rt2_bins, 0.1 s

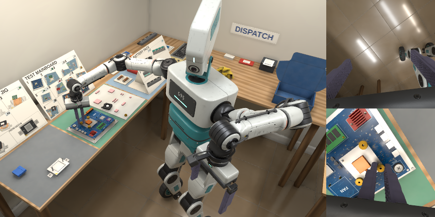R 512 -462 55, 0 0 -100, 96 -27 0, 16. L 362 447 415, 0 0 -100, 0 -100 0, 128. Base. Camera 767 748 1146, -44 -63 -64, -84 54 5

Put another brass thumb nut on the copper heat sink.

0 128 128 128 128 128 84 255 128 128 128 128 128 128 0 128 128 128
